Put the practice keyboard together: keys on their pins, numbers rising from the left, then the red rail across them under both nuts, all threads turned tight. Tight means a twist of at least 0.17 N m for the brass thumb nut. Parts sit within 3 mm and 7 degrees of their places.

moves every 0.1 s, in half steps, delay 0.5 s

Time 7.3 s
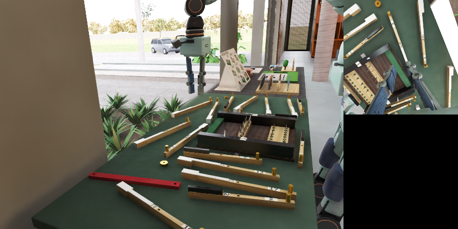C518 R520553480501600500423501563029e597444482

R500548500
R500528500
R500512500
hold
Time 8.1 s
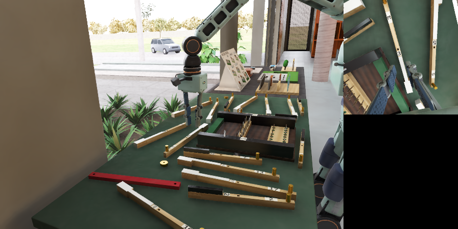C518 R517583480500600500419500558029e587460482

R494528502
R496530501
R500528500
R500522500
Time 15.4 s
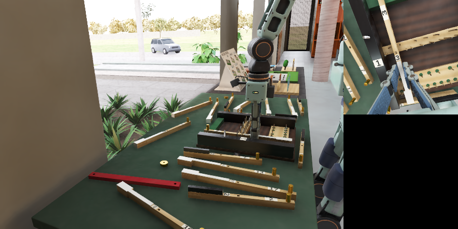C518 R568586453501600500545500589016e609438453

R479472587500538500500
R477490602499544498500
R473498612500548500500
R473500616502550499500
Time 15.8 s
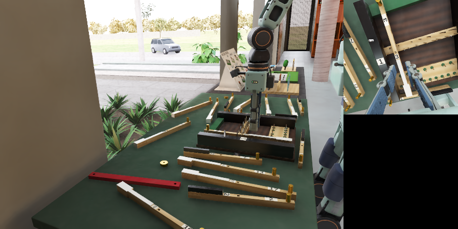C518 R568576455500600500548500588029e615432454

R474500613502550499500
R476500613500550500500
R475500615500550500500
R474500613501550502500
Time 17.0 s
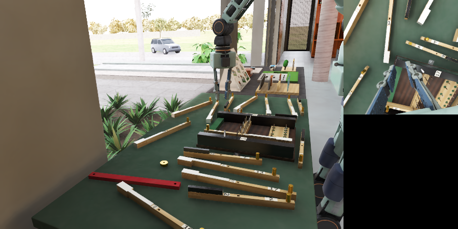C518 R552569522501600500600499503029e601440479

R497512511
R499504502
hold
hold
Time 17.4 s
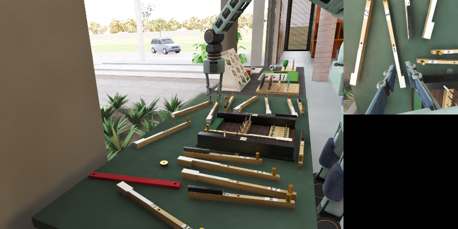C518 R548580543501600500596499473029e591454491

R499504496
R498510494500502500500
R498520494
R496524495
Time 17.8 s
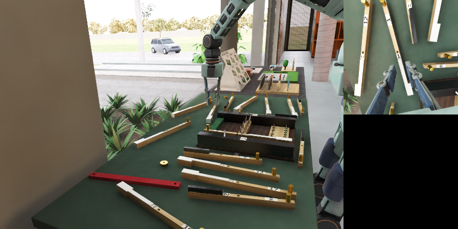C518 R547584547500600500595500467029e589458494

R497528497
R499526498
R502520499
R500512500
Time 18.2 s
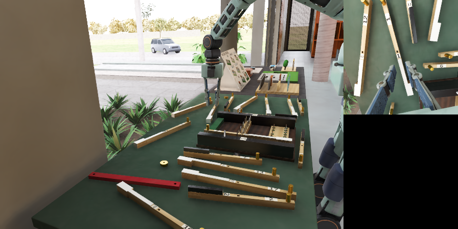C518 R547585546500600500594500467029e589458493

R500508500
hold
hold
R500498500500500500472
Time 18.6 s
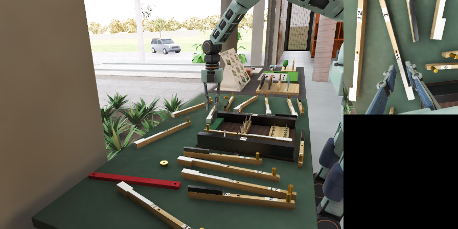C518 R546590545500600500594500467029e587462494

hold
hold
hold
hold
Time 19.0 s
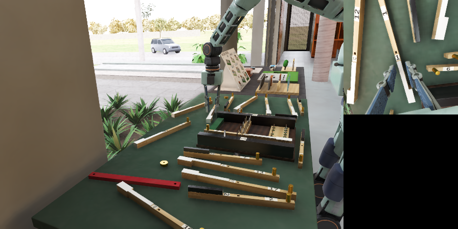C518 R547592545500600500594500467029e587463495

hold
hold
hold
hold
hold
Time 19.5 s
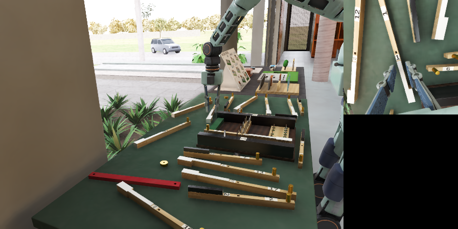C518 R547592545500600500594500467029e587463495

hold
hold
R500486500
R499468498
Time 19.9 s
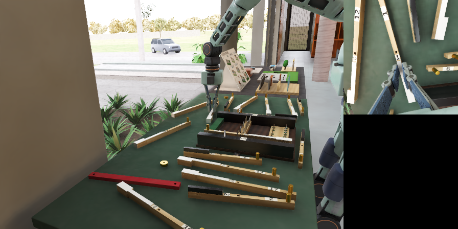C518 R547592545500600500594500467011e587463495

R501440489500496500500
R506422476500490500500
R512420453500480500500
R515432427499470498500e536438444
R518458401501460498500
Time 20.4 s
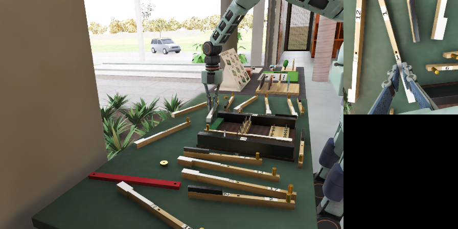C518 R546589545500600500594500467011e588460494

R521482384501452498500
R523496377499448498500
R525498376499448498500
R525500376499448498500
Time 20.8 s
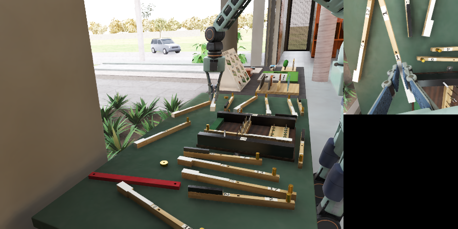C518 R548572535499600500598501481011e595447485

R525500374500448500500
R523500375498448501500
R523500377498448499500
R525500376499448498500
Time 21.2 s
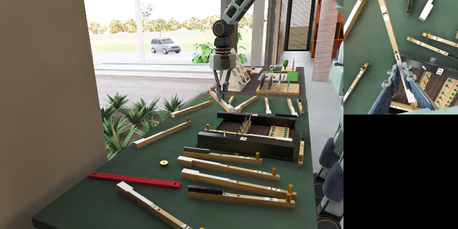C518 R553570509500600501598500519011e604437473

R525500376500450500500
R523500383500452500500
R521500390498454499500
R517500412498464499500
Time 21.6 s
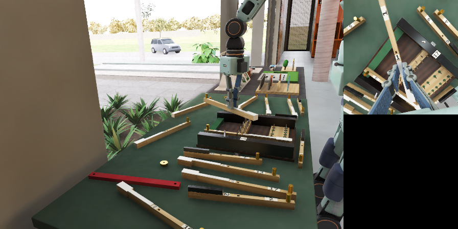C518 R558570485499600500586500552011e610433466

R512502438500474500500
R506512463498484501500
R502524485
R499528496
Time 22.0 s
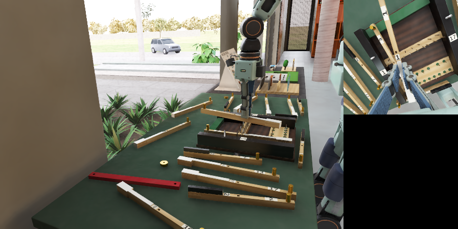C518 R564570456500600500556500583011e617430455

R500526500500500500500
R500514500
hold
hold
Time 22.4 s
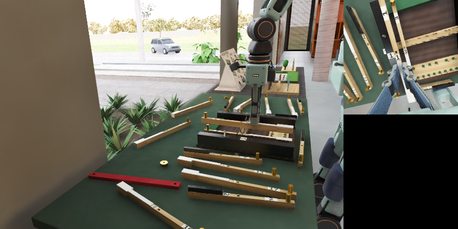C518 R565572447500600500545500589011e618431451

hold
R500504500
R501508502
R501510502
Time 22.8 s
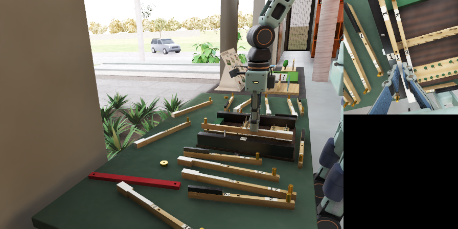C518 R565576447500600500545500589011e614433451

R500510500
R499510498501502502500
R498510501
R500510500
R500510500
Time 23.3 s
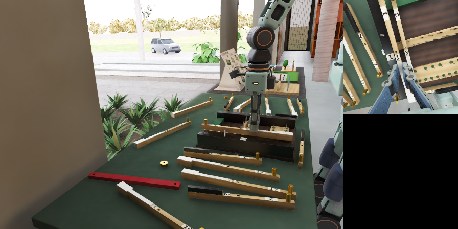C518 R565578447500600500545500589011e614434451

R500510500
R500508500501498502500
R500508500
R500510500
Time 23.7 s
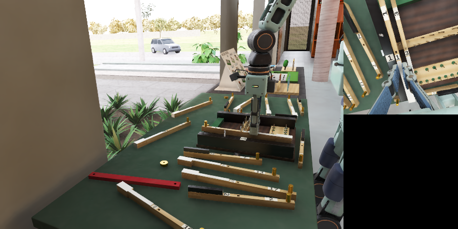C518 R565580447499600500546500589011e613435450

hold
R500502500
hold
hold
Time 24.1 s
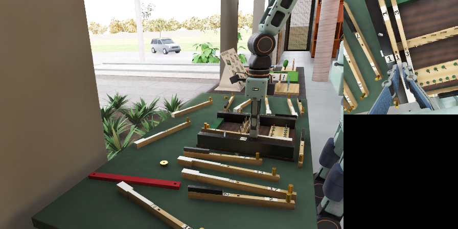C518 R565582447499600500545500589011e612436450

hold
hold
hold
hold
R502500499502500499510
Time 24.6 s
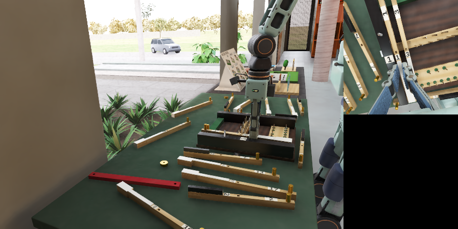C518 R565583447499600500545501589011e611437450

R502500499502500499505
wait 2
R500496500
R501484502
R502470508500502500513
R510456520498508501500
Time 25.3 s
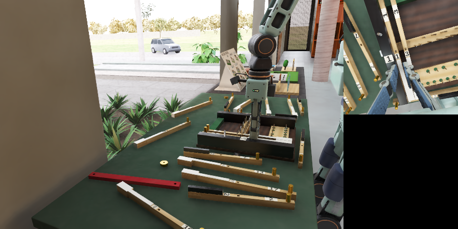C518 R565583447499600501545500589015e611437449

R519456538500514500500
R528472563500522500500
R538490581499530498500
R546498597499538498500
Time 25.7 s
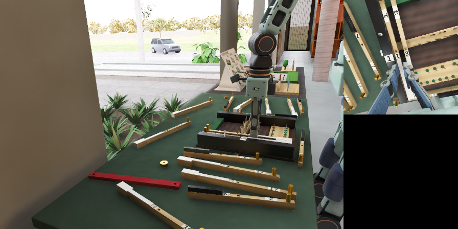C518 R566580447499600501545500589016e612436449

R551500606500540500500
R555502611500542500500
R552502608499542498500
R552500608499542498500
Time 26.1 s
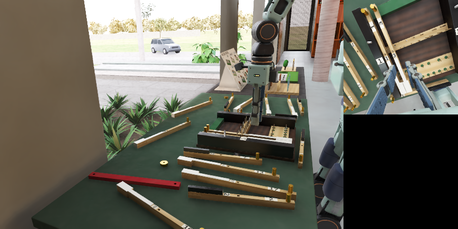C518 R571573457499600500557500582029e618429455

R552500610502542499500
R554502609502540499500
R554506609501540498500
R552508610501540498500
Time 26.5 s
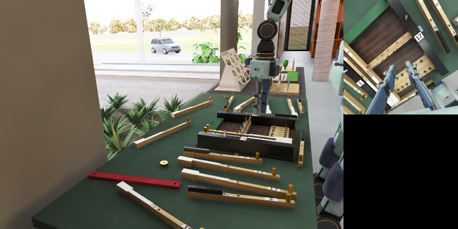C518 R582573480499600500579501561029e620425467

R552514610502542499500
R553520607500542500500
R554524609499542498500e488524574
R552528608501540498500e487528572
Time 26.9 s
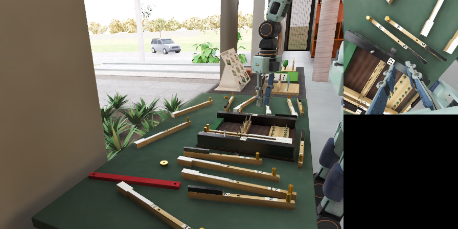C518 R594573504499600500594501533029e622422480

R549526598502536499500e493528571
R543522585502532499500e497526561
R533516565502526499500
R520510542502516499500
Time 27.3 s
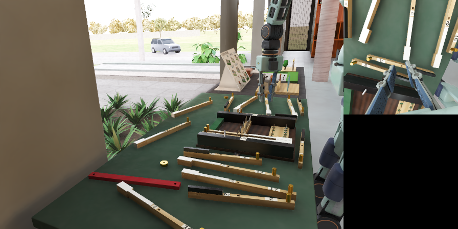C518 R607577531500600499600500498029e621426501

R511506524502508499500
R505502509502504499500
hold
hold
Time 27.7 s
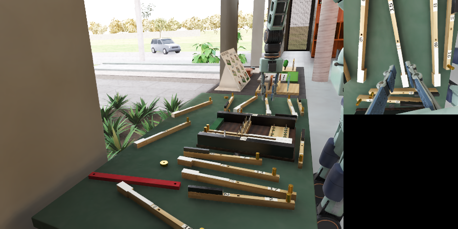C518 R616582550500600499596500473029e620432515

R498506499
R498512499
R497520497
R497526497
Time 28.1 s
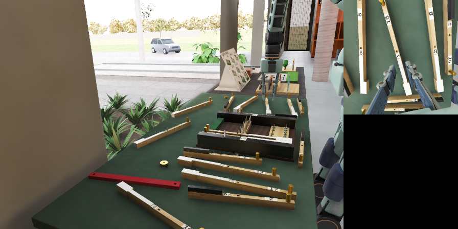C518 R618583553500600500595500469029e620433517

R498530499
R498528499
R500522500
R502514499
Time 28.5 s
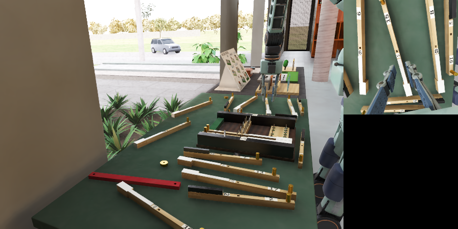C518 R618586552500600500595500469029e619434519

R500506500
hold
R500500500500500500471
hold
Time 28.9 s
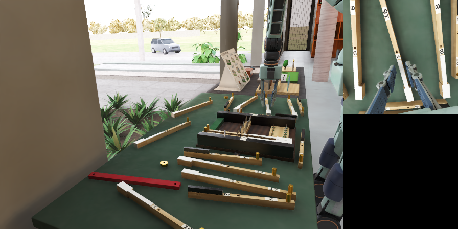C518 R617592552500600500595500469029e619438524

hold
hold
hold
hold
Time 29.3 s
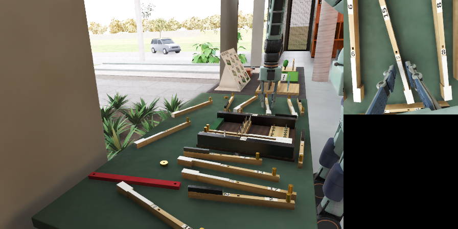C518 R617592552500600500595500469028e619439525

hold
hold
R500488500
R499472498
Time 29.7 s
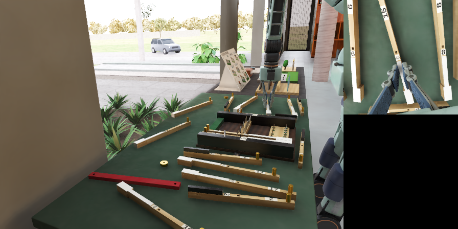C518 R617592552500600500595500469011e619439525

R498446492500498500500
R494426485500492500500
R483418469500480500500
R475420449499468498500
R464438425499454498500
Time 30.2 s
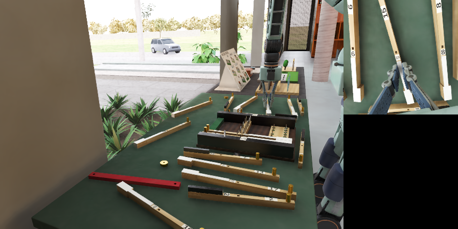C518 R617592552500600500595500469010e619438524

R455460407499442498500
R450480396499436498500
R447494393500434500500
R447500393498432501500
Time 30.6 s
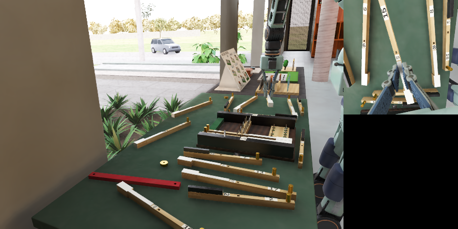C518 R615577549499600500597501477010e622428510

R446500391498432501500
R447500393498434501500
R449500394498436501500
R454506405498442501500
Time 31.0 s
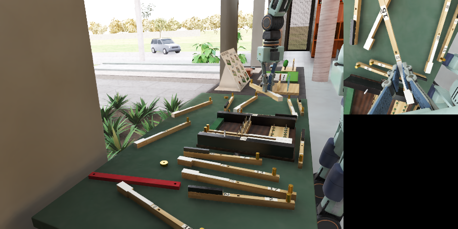C518 R605567527500600501597499523010e629419490

R462514424498452501500
R472530446499466502500
R484544465499478502500
R491540484498490501500
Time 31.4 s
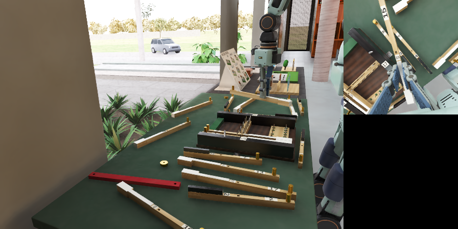C518 R593567503501600501573499568010e628419481

R497526497
R500512500
hold
hold
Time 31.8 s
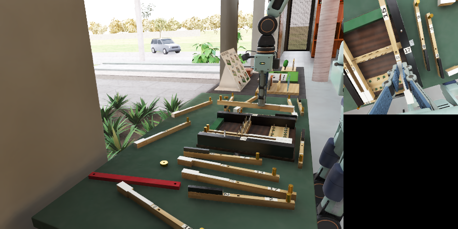C518 R586572488500600501547499588010e621423477

hold
R500502500
R502504499
R502504499
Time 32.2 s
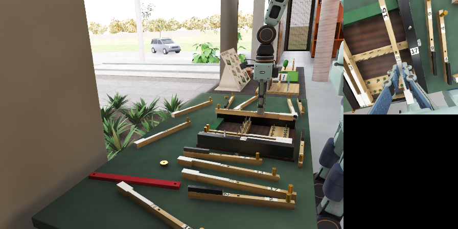C518 R585577487500600500545500589010e617425478

R502504499
R500506500
R500510500
R500512500
R500510500
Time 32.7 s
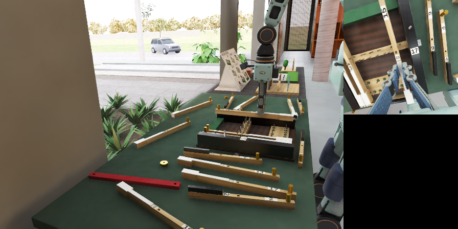C518 R585578487500600500545500589010e617426478

R500510500
R500510500
R500512500
R500512500
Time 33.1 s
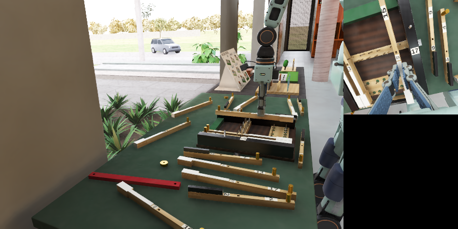C518 R585579487500600500545500589010e615427478

R500510500501498502500
R500510500
R502510499500500500500
R500510500
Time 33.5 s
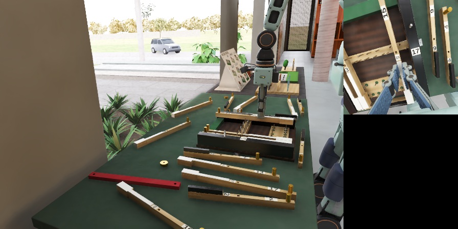C518 R585581487500600500545500589010e613428479

R500508500
R500504500
hold
hold
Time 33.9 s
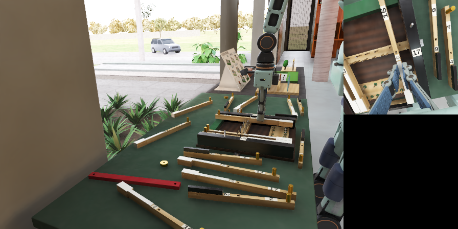C518 R586584487500600500545500590010e611430480

R500500500500500500510
R500500500500500500505
hold
hold
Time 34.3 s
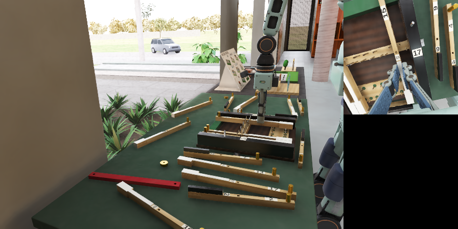C518 R586585487500600500545500589010e610431480

R500494500
R500482500
R501468504500502500513
R501460512500506500500
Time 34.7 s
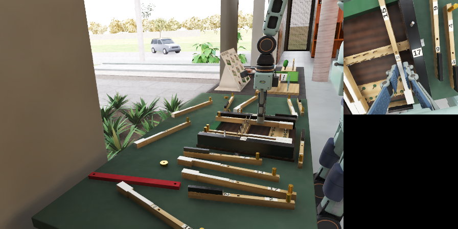C518 R586585487500600500545500589016e610431480

R502466529500516500500
R505482548500530500500
R506496573500546500500e500500521
R508500595499558498500
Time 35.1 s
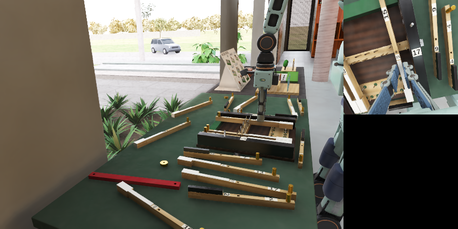C518 R586582487500600500545500589019e613428479

R510500609499566498500
R512500615500570500500
R511502620502572499500
R512502621502574499500
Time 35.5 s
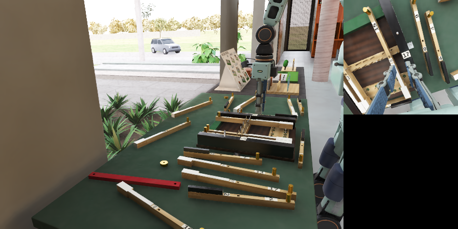C518 R587577498499600500564500577029e617425482

R513504619500572500500
R513506619500572500500
R511512618502572499500
R509518614502570499500
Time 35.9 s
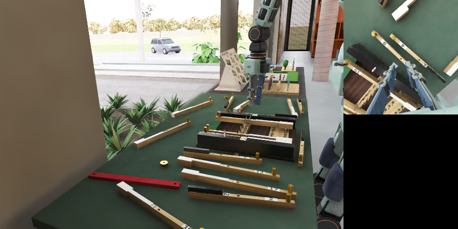C518 R589577519500600499591500541029e616427490

R509520606502564501500
R509518589502554501500
R508514566502540501500
R503510541502526499500
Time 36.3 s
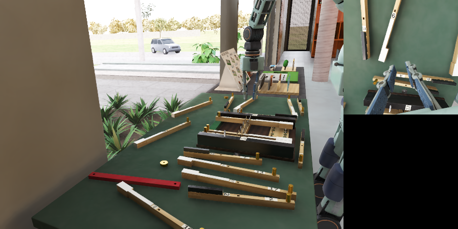C518 R592579548500600499598499479029e609435503

R502504522502514499500
hold
hold
hold
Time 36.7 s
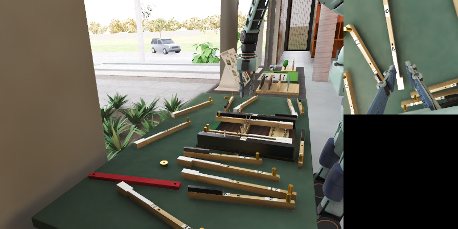C518 R594582566500600499583499444029e605443511

hold
R498506499
R496512499
R494522502
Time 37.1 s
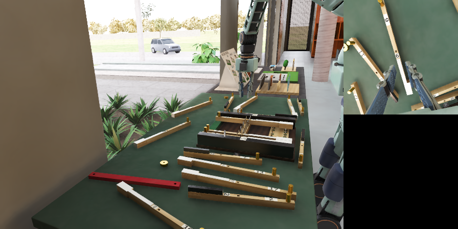C518 R594583571500600500577500437029e604446514

R494528502
R496530501
R498528501
R499524498
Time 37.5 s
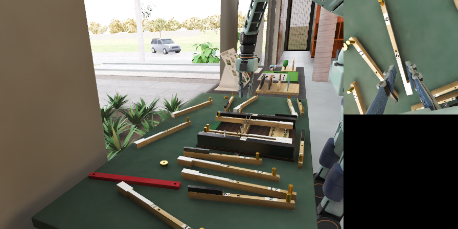C518 R594584570500600500578500437029e603447514

R500514500
R500506500
hold
hold
